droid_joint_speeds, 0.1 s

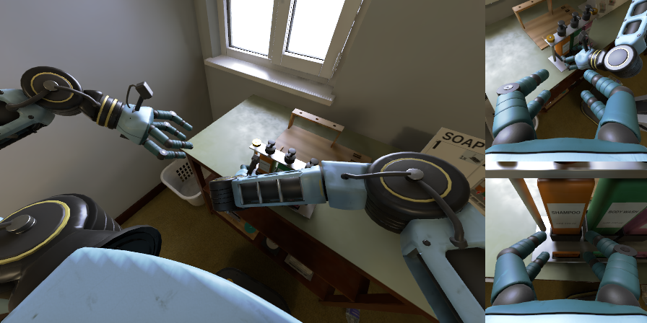R joints 93 -20 -115 89 -130 91 35, 437 128 57, 76 -11 -64, -15 -99 0, 54, tips 18 -35 131, 19 35 131, -19 35 131, -19 -35 131. L joints 83 129 -70 139 -41 59 -138, 329 302 251, 48 -60 -64, -78 -62 1, 49, tips 18 33 131, 19 -32 131, -19 -33 131, -19 33 131. Torso joints 600. Base. Camera 121 37 535, 57 28 -77, 44 -90 0

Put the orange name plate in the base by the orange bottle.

[0.12, 0.00, 0.18, 0.22, 0.11, 0.22, 0.05, 0.51, 0.000, 0.000, 0.000, 0.000, 0.000, 0.000, 0.000, 0.000, 0.000, 0.000, 0.000, 0.000, 0.00, 0.00, 0.00, 0.00, 0.00, 0.00, 0.00, 0.55, 0.000, 0.000, 0.000, 0.000, 0.000, 0.000, 0.000, 0.000, 0.000, 0.000, 0.000, 0.000, 0.000, 0.000, 0.000, 0.00]
